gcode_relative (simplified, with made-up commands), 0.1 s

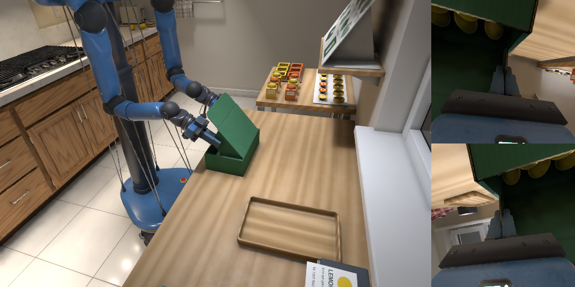R 580 -207 137, 88 6 -46, -4 100 4, 7. L 560 11 139, 88 11 -46, -15 99 -4, 7. Base. Camera 1020 -970 728, -42 71 -56, 88 47 -6

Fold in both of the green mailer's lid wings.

T1 G91 G1 X-3.4 Y0.1 Z-7.6 A0.0 B-4.9 C0.4 S0.1
T2 G91 G1 X-4.3 Y-0.1 Z-8.3 A0.8 B-4.3 C-0.5 S0.4
